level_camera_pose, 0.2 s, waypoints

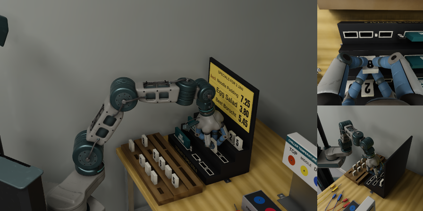R 218 970 1427, 22 96 16, 32 -23 92, 19, tips 0 -20 156, 20 0 156, 0 18 155, -18 0 155. Base. Camera 1101, 0 49 87, 100 0 0
R555742607522596516532477592019t500500500i500500500m500500500r500500500 B500500500

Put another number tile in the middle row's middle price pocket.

R558743607523596516532477592005t500505498i491500495m501493497r506499497
